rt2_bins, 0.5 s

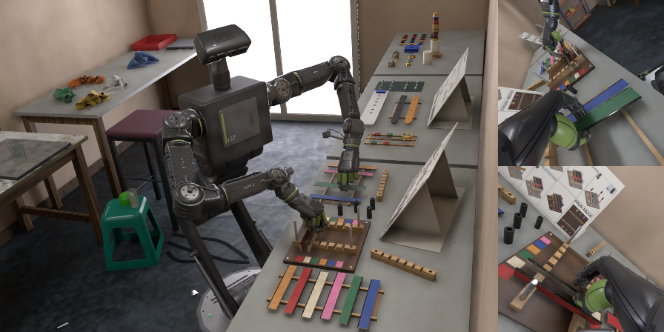R 444 7 69, 6 3 -100, 85 52 7, 10, tips 14 34 124, 24 58 125, 6 58 126, -10 42 57, -22 41 52. L 298 303 47, 0 0 -100, -50 87 0, 25, tips 15 -27 124, 24 -66 125, 6 -67 126, -10 -40 61, -21 -39 56. Base. Camera 1526 -943 1051, -74 50 -45, 60 79 -13

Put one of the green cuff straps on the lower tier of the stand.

0 124 139 172 138 106 104 204 129 125 128 128 132 128 129 132 128 128 126 132 128 127 130 196 107 172 142 144 190 227 128 128 128 128 128 128 128 128 128 128 128 128 128 128 128 128 128 128
